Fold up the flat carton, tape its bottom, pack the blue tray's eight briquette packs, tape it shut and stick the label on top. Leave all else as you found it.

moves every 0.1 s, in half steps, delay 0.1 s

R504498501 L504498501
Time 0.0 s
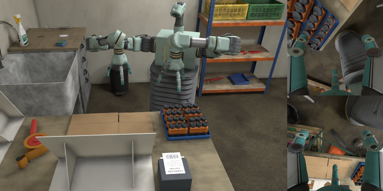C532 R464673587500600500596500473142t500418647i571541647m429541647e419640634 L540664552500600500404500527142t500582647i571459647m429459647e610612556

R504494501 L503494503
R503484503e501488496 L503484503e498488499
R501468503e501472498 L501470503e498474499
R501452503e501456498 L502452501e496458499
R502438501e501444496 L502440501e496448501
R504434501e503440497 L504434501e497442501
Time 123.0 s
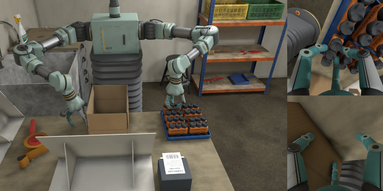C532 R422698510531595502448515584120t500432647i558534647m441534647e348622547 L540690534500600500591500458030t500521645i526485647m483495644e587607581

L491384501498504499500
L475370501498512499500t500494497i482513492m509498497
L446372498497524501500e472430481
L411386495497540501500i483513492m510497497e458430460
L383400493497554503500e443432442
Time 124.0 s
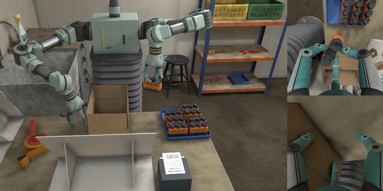C532 R422698510531595502448515584120t500432647i558534647m441534647e348622547 L509649531496600497558500419030t500521644i527485647m484494643e573583570

L352446490494570506500
L349466489494572506500
L342484489494574506500
L340492488494574506500m509495497
L340494490494576506500
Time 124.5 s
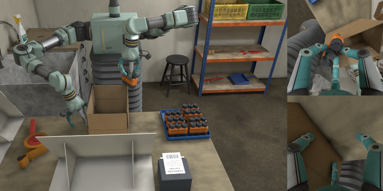C532 R422698510531595502448516584120t500432647i558534647m441534647e348622547 L478640528490599496512497401030t500521644i527486647m484494643e552576557

L340494488494576506500i480510492m508502497
L350502489494570506500
L368522493494562506500
L403556495495546509500
L444596497495528511500i483512492m510500496
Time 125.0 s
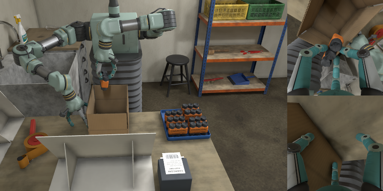C532 R422698510531595502448516584120t500432647i558534647m441534647e348622547 L447642525486599499463493407030t500521644i526484647m483495643e525578546

L479628500496514511500
L499646502498506512500
L506644502
L503636503500500506500i483512492m510498497
L501622504
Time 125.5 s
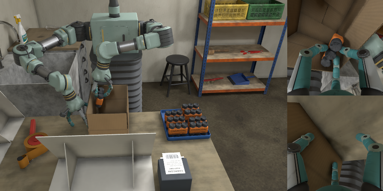C532 R422698510531595502448515584120t500432647i558534647m441534647e348622547 L442668524479598499455489411029t500521644i526485647m483495643e522595540

L499612504
L499592504
L495570503
L491544503
L489524503
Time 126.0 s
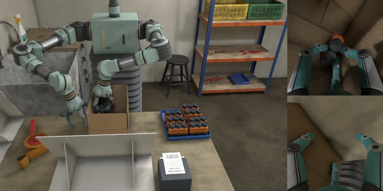C532 R422698510531595502448516584120t500432647i558534647m441534647e348622547 L441689525478598499456489411029t500521644i527485647m484495643e521611538

Li483513492
L495500503
hold
Lm510497497
hold
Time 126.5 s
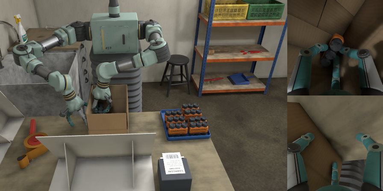C532 R422698510531595502448516584120t500432647i558534647m441534647e348622547 L439691524478598499456489411029t500521644i527486647m484495643e519613538

hold
hold
Li480510492m508501497
L503498503
hold
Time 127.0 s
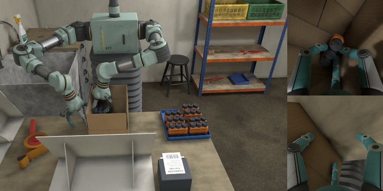C532 R422698510531595502448516584120t500432647i558534647m441534647e348622547 L439691524478597499456489411029t500521644i527485647m484495643e519613538

hold
Lt500497499i490506497m505500498
Lt500499500i500501500m501500500
Lt500502500i501499500m499499500
Lt500503500i502499500m498498500
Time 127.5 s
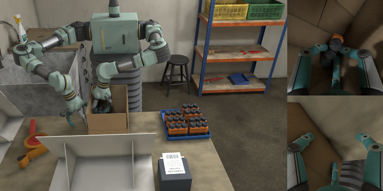C532 R422698510531595502448516584120t500432647i558534647m441534647e348622547 L439692524478597499456489411031t500521644i528484648m483495643e519613538

Lt500504500i502499499m496497500
Lt500509501i505497499m490492501
Lt500511501i504498499m490491502
Lt500511502i501500500m491491503
Lt500509502i498501500m492493503
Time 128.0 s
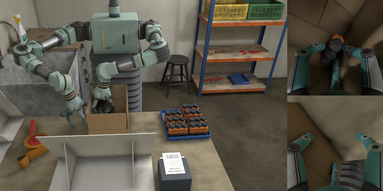C532 R422698510531595502448516584119t500432647i558534647m441534647e348622547 L440691524478597499456489411049t500532645i533481647m475487645e519613538

Lt500507502m494494502
Rt500500499 L501496503t500499500i496502499m501500500
L501492503t500491498i492505497m508505497
L503480503t500485496i487508495m515510495
L505466504t500488497i488507496
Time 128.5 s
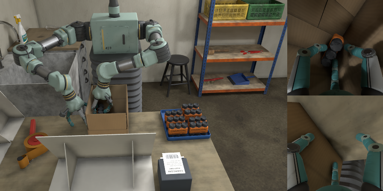C532 R422698510531595502448516584119t500433646i558534647m442534647e348622547 L440691524478597499456489411045t500532646i527485645m475485645e519613538

Rt500499500 L508440502t500505501i505497502m493495502e503454503
L510412501499498497500t500509502i506496502m489491503e505434506
L512382502499498496500t500510503i506496502m488490503
L511358504500500494500t500503501i502498501m495497501
L513348504500498492500t500499500i499500500m500501500
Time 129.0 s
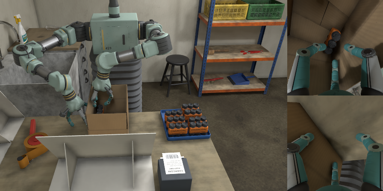C532 R422698510531595502448516584120t500432646i558534647m441534647e348622547 L441676524479598498456489411057t500536647i531482647m468481647e520603539

L517350505501496490500
L541374509502488492500m502501500
L577412514504474493500
L616454517506460495500
L643482519506448495500
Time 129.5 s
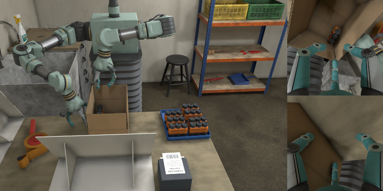C532 R422698510531595502448516584120t500432646i558534647m441534647e348622547 L449651525485599498464492407054t500535647i530482647m470483647e524584544

L655496521506442495500
L659502522506440495500
L660506525506440495500
L660506525506440495500
L661506523506442495500
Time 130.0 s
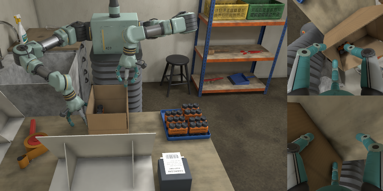C532 R422698510531595502448516584120t500432646i558534647m441534647e348622547 L480650529488599496503496400054t500535647i530482647m470483647e550582553

L661506523506442494500
L659504522506440494500
L659504522506440494500e597514593
L659504522506440495500e589516597
L659504522504440495500
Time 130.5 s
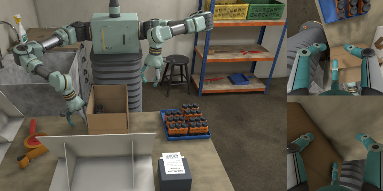C532 R422698510531595502448516584120t500432646i558534647m441534647e348622547 L513652533493600496544500410053t500535647i530482647m470483647e574586571

L659506522506440495500
L659506522506440495500
L657506521506440495500
Rt500500501 L657506521506442494500
L643504519506446494500
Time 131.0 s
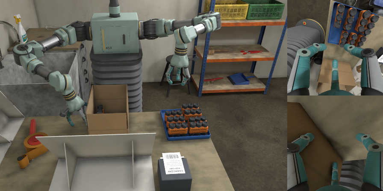C532 R422698510531595502448516584120t500432646i558534647m441534647e348622547 L546654537497600498577501437053t500535647i530482647m470483647e590591592

L619502516504456495500
Rt500501500 L582500511501468496500
L546500508
hold
Rm499499499
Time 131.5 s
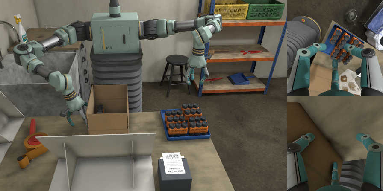C532 R422698510531595502448516584119t500433647i558534647m442534647e348622547 L566655540499600499591501458053t500535647i530482647m470483647e596597604

L497496501501500498500
Rt500499500
Rm499500500
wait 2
L497496501
Rm499501501 L496496501
hold
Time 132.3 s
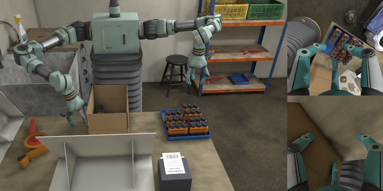C532 R422698510531595502447515584119t500432647i558534647m441534646e348622547 L566655540500600500591500459053t500535647i530482647m470483647e596596604

hold
hold
hold
L496520501e497498491
Rm499499499 L492546498
L486584491
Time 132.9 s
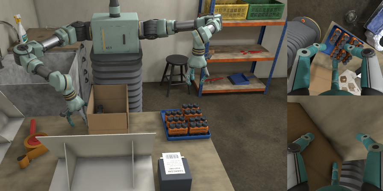C532 R422698510531595502448516584120t500432647i558534647m441535647e348622547 L566655539500600500591500459053t500535647i530482647m470483647e596596604

L483614488
L481630486500498500500
L483630488
L487610494
L492588498
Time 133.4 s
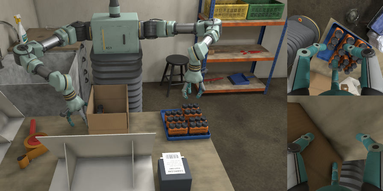C532 R422698510531595502447515584120t500432647i558534647m441534646e348622547 L563677537500600500591500459053t500535647i530482647m470483647e595603598

L496562501
L497546503
L499530504500500500500
L499522502
hold
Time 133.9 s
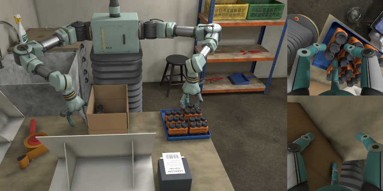C532 R422698510531595502447516584120t500432647i558534647m441534646e348622547 L562691536500600500591500459053t500535647i530482647m470483647e594609595

L499504502
hold
hold
Lt500491500i492505500m508505500
Lt500488500i489506500m511507500
Lt500491500i492505500m508505500
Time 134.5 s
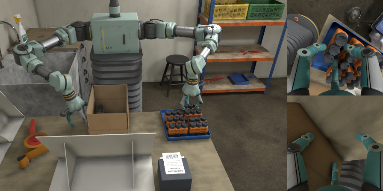C532 R422698510531595502447516584120t500432647i558534647m441534646e348622547 L562693536500600500591500459050t500533647i529483647m471483647e594609594

Lt500498498i495503497m504502497
Lt500494496i489507494m509504495
Rm500499501 Lt500489494i483510491m514507492
Lt500490496m513505494
Lt500490497i482511492m513503496
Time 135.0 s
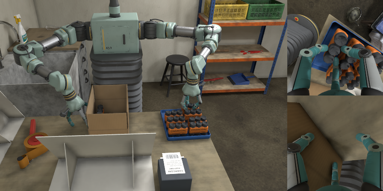C532 R422698510531595502447515584120t500432647i558534647m441534646e348622547 L562693536500600500591500459035t500525645i525485646m479491644e594609594

Li482512492m511499497
Li483512492
L499498502m511498497
Rm499499499
hold
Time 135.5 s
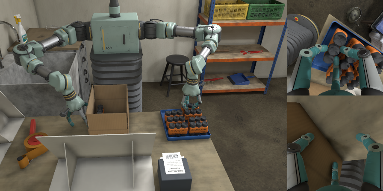C532 R422698510531595502447515584119t500432647i558534647m441534647e348622547 L562693536500600500591500459032t500522645i525485647m481493644e594609594

hold
L499494502i483513492m512497496
Rm499500500 L499488502
L499472502e497482497
L497452501
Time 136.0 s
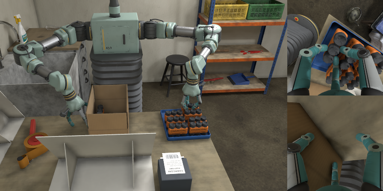C532 R422698510531595502447515584119t500432647i558534647m441533646e348622547 L562693536500600500591500459032t500522645i526485647m482492644e594609594

Rm499500500 L497424503i480511492m510504496
L497394501
L484376499498506499500
L458374493497516501500
L423388484497530501500t500493497i482512492m510499496
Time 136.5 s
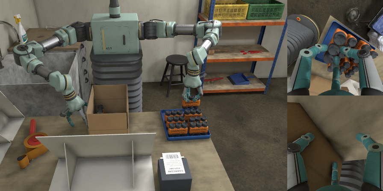C532 R422698510531595502447516584119t500432647i558534647m441534647e348622547 L562678536500600500591500459030t500522645i525485647m482495643e595603597

L391406474496542501500
Rm499501500 L365422469496552501500
L354430465494556500500m510497497e435440406
L349432466495558503500e427440406
L349432468493558502500
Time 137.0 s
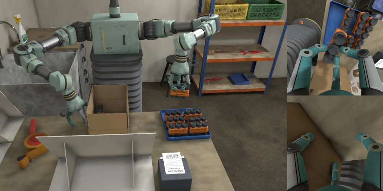C532 R422698510531595502448515584120t500432647i558534647m441534647e348622547 L541659530499600497576499435030t500521644i526485647m483495643e587592586

L349432468492558504500
L349434466492558504500i482513492m511497497
L349436466492560504500
L349442466493560502500
L347454465493560502500
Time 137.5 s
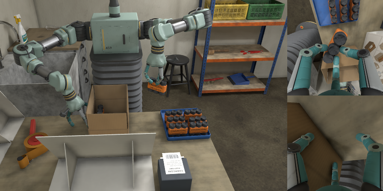C532 R422698510531595502448515584120t500432647i558534647m441534647e348622547 L510646523495600493543496410030t500521644i526485647m483494643e570581568

L344468464493560502500
L342482463492562504500
L340488463492564504500
L340492463492564504500m510496497
L340494463492562504500
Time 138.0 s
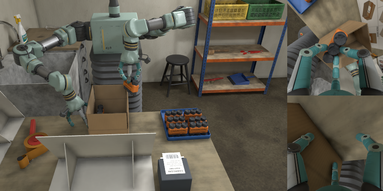C532 R422698510531595502448516584120t500432647i558534647m441534647e348622547 L478640514491599492501492400030t500521644i527486647m484494643e545577553

L348500463492560504500
L360512467492556506500
L391544472492544506500
L431586479493530508500
L471624485495516509500
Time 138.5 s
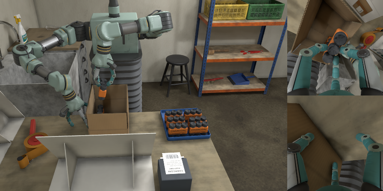C532 R422698510531595502448516584120t500432647i558534647m441534647e348622547 L447642507485599493461487409030t500521644i527486647m484494643e519580544

L495646488498506512500
L505648491
L504640493
L501628496499500504500
L501618496i481513491m510495497
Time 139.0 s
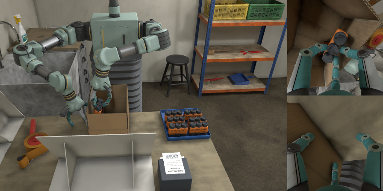C532 R422698510531595502448515584120t500432647i558534647m441534647e348622547 L443669503479597493456484412030t500521644i527486647m484494643e518600539

L499598497
L497574497i480510491m508502496
L492546500
L490524499
L491510501
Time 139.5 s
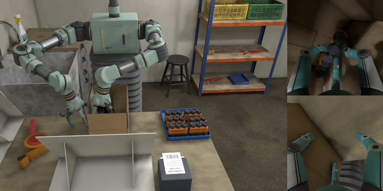C532 R422698510531595502448516584120t500432647i558534647m441534647e348622547 L442689502478597493456483412030t500521644i526485647m483495643e516613538

Li482512492m510499496
Lm510498497
Li483513492
hold
hold
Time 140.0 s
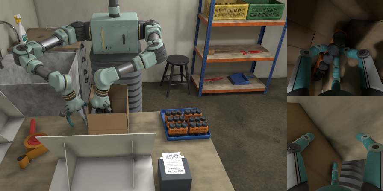C532 R422698510531595502448516584120t500432647i558534647m441534647e348622547 L441691502478597492456483412029t500521644i526485647m483495643e515614537

hold
hold
L505496504
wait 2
Li483513492m510497497
hold
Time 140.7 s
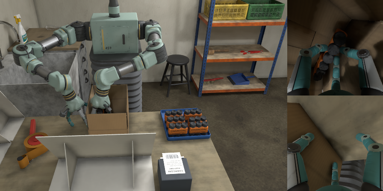C532 R422698510531595502448516584120t500432647i558534647m441534647e348622547 L441691502478597492456483412029t500521644i526485647m483495643e515614537

hold
Lt500497499i491507497m505499499
Lt500501500i499500500m500501500
Lt500502500i501499500m498500500
Lt500503500i501499500m497499500
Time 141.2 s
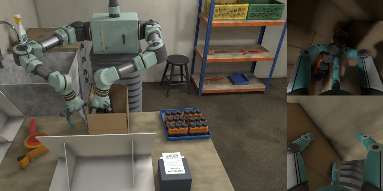C532 R422698510531595502448516584120t500432647i558534647m441534647e348622547 L441691502478597492456483412031t500521644i528485647m484495643e515614537

Lt500503500i502499499m497497500
Lt500508500i504497499m491493501
Lt500508501m491491502
Lt500507502i501499500m491491503
Lt500504502i498501500m492492503
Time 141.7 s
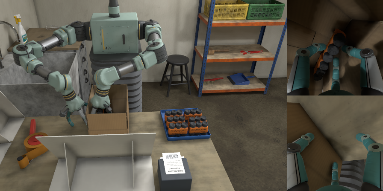C532 R422698510531595502448516584120t500432647i558534647m441534647e348622547 L441690502478597492456483412045t500530645i532482647m477489644e515614537

L501498504m493494502
L501496504t500501500m494496502
L501492504t500501500m495497501
L503480503
L503462503m497500500
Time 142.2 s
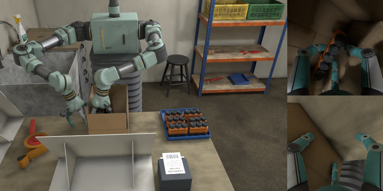C532 R422698510531595502448516584120t500432647i558534647m441534647e348622547 L441690502478597492456483412054t500534647i530483647m469480647e515614537

L505434504
L506402508499498497500m499502500
L507372511499498496500m500502500
L510352516500498492500
L516348517500498492500m502502500
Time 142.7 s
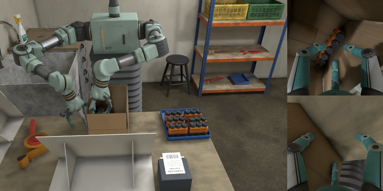C532 R422698510531595502448516584120t500432647i558534647m441534647e348622547 L442677502479597492456483412055t500534647i530483647m467481647e517604538

L526354518500494492500m503501499
L554384521502484492500
L593426525506468494500
L628464527508454496500
L652490529507446498500
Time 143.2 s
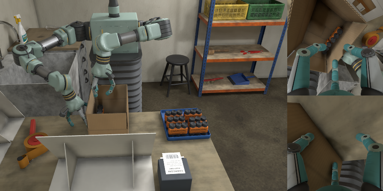C532 R422698510531595502448516584120t500432647i558534647m441534647e348622547 L449651506485598491462486408053t500534647i530483647m470483646e522586543

L661500529507442498500e627490542
L664506530507442498500e625494549
Rm500499500 L662506531509442499500
L662506531509442499500
L663504530509442499500
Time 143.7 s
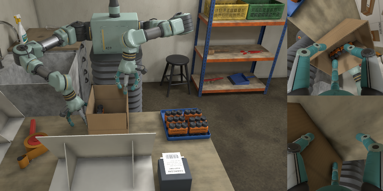C532 R422698510531595502448516584120t500432647i558534647m441534647e348622547 L481650511490599491501491400053t500534647i530483647m470482646e548583552

L663506530508440496500
L663506530508440496500
L663506530508440496500
L661506529507442498500
Rt500500499 L663506530507442498500
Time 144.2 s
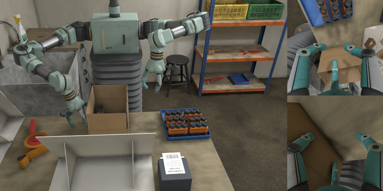C532 R422698510531595502448516584120t500432647i558534647m441534647e348622547 L515652517494600493542496409053t500534647i530483647m470482646e571585567

L661506529507442498500
L661506529508442496500
L661506529508440496500e551516572
L661506529508440496500e542512567
Rm500499500 L647504527507446498500e533516554
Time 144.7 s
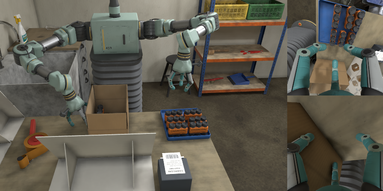C532 R422698510531595502448516584119t500432646i558534647m441534647e348622547 L548653522498600496575499434053t500534647i530483647m470482646e586590585

Rt500499501 L623504523507456498500e523514541
L585502518505470497500
L545500510
L517498505501492498500
hold
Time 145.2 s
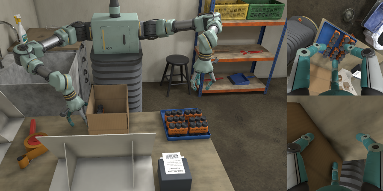C532 R422698510531595502448516584119t500432647i558534647m442534647e348622547 L571655526499600500591501458053t500534647i530483647m470483646e592592594

hold
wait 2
Rt500500499
Rm499500500 L496496501
hold
hold
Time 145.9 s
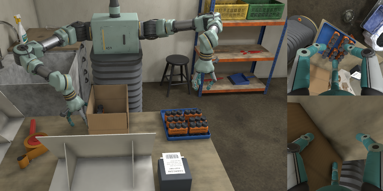C532 R422698510531595502448516584119t500432646i558534647m441534647e348622547 L572655526500600500591500459053t500534647i530483647m470482646e592592595

Rm499501500
L497496503
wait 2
L494520500
L490546497
Rm500499500 L484586491
L481614488
